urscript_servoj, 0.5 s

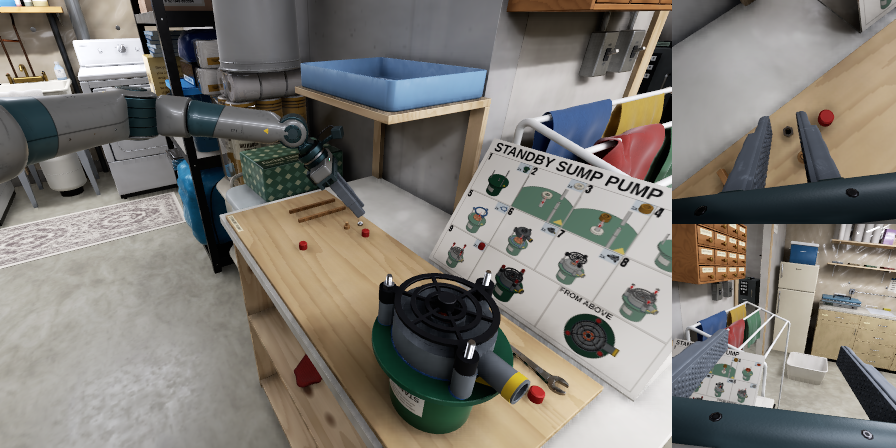R joints 46 75 9 142 -116 72 47, 520 -381 537, 98 19 -7, 18 -98 -3, 128. L joints 78 58 -89 84 -91 44 -7, 768 384 62, 52 -32 -79, -52 -85 0, 30. Torso joints 661. Base. Camera 298 -293 491, 44 74 -50, 86 -52 -1
servoj([0.7955, 1.3023, 0.1491, 2.4706, -2.0223, 1.2604, 0.8226]) # right
rq_move(0) # right
servoj([1.3685, 1.0133, -1.5471, 1.4736, -1.5937, 0.7593, -0.1182]) # left
rq_move(196) # left
set_torso([0.661])
set_base([0.000, 0.000, 0.0000])

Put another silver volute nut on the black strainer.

servoj([1.3638, 1.0081, -1.5507, 1.4734, -1.6051, 0.7523, -0.1054]) # left
set_base([0.000, 0.000, -0.0006])
